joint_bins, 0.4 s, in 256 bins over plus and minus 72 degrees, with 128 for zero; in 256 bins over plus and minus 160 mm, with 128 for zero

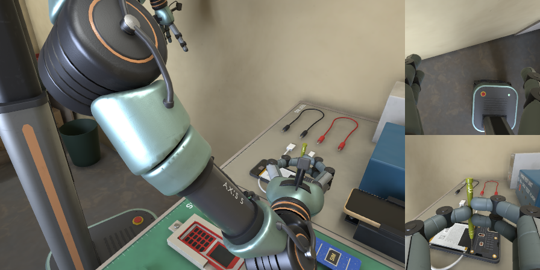R joints -28 45 54 -6 77 129, 327 -488 84, 85 53 -1, 53 -85 2, 0, tips 0 -10 130, 12 6 131, -12 6 131. L joints -4 2 129 1 -103 91, 440 241 161, 37 0 -93, 0 -100 0, 126, tips 0 75 145, 12 -74 147, -12 -74 147. Torso joints 794. Base. Camera -75 -741 398, 47 72 -51, 84 -55 0

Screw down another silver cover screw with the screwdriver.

130 127 125 126 130 128 0 128 128 128 128 128 128 128 128 128 128 128 128 128 128 128 255 128 128 128 128 128 128 128 128 128 128 128 128 128
